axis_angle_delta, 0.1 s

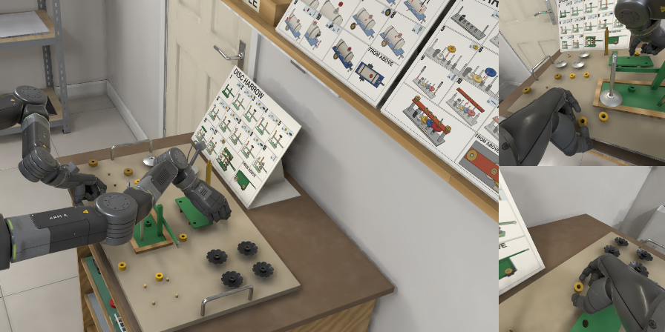R 721 -37 36, 39 18 -91, 43 -90 1, 17, tips 15 24 124, 15 69 125, 6 43 74, -10 40 66, -21 39 60. L 404 102 42, 24 -34 -91, -82 -58 0, 17, tips 17 -24 106, 17 -69 107, 6 -44 74, -10 -40 66, -21 -39 60. Base. Camera 64 -1255 1157, 43 70 -56, 88 -46 9

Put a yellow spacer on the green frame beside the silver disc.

right position: 0.0 0.0 0.0; gripper: 1.3; thumb: 0.0 0.5 0.0; index: 0.0 -0.3 0.0; middle: 0.0 0.0 0.0; ring: 0.0 0.1 0.0; little: 0.0 0.0 0.0
left gripper: 1.7; thumb: 0.0 0.0 0.1; index: -0.1 0.0 0.0; middle: 0.0 0.0 0.0; ring: 0.0 0.0 -0.1; little: 0.0 0.0 0.0
base: 0.0 0.0 0.0
